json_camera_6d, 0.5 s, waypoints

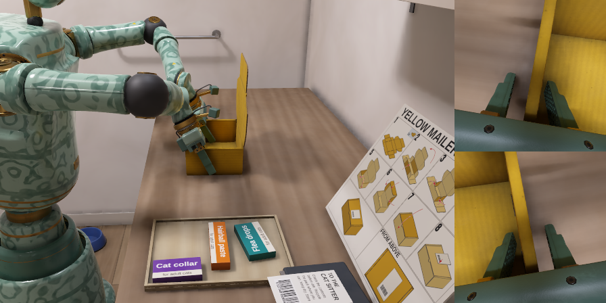R -46 45 1189, 46 86 20, 6 19 -98, 40. L -53 -55 1419, 46 72 52, 2 58 -82, 40. Base. Camera 542, 1 -92 -40
{"right": {"position": [-0.046, 0.045, 1.189], "rotation": [0.883, -0.468, -0.034, 0.064, 0.192, -0.979], "gripper": 0.040}, "left": {"position": [-0.053, -0.055, 1.419], "rotation": [0.890, -0.384, -0.247, 0.023, 0.577, -0.816], "gripper": 0.040}, "base": [0.000, 0.000, 0.000]}

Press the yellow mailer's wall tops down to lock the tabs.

{"right": {"position": [-0.044, 0.032, 1.191], "rotation": [0.898, -0.430, -0.090, 0.051, 0.307, -0.950], "gripper": 0.040}, "left": {"position": [-0.052, -0.061, 1.409], "rotation": [0.898, -0.403, -0.177, 0.042, 0.479, -0.877], "gripper": 0.040}, "base": [0.000, 0.000, 0.000]}
